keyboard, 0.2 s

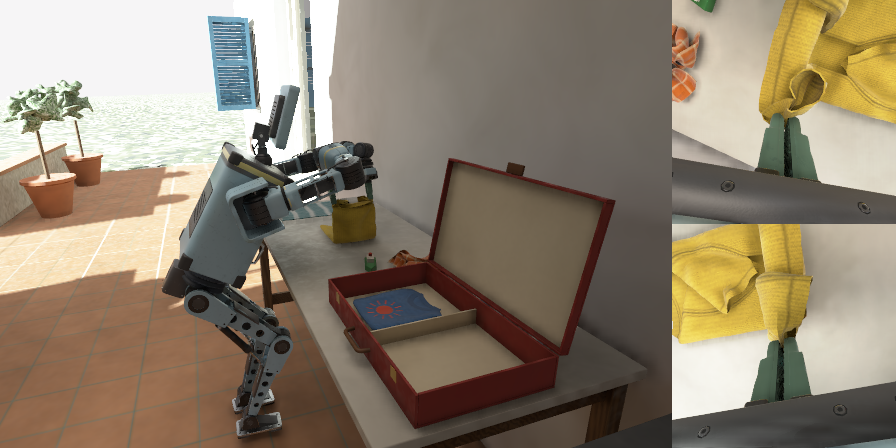R -26 481 1789, 17 98 6, 32 0 -95, 3. L 136 482 1843, 11 94 -31, -29 33 90, 3. Base. Camera 1480, -1 31 95, 100 3 0

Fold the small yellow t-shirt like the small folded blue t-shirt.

R> d4 s14 z3 L> d5 s14 x3 B 0 16 0.0
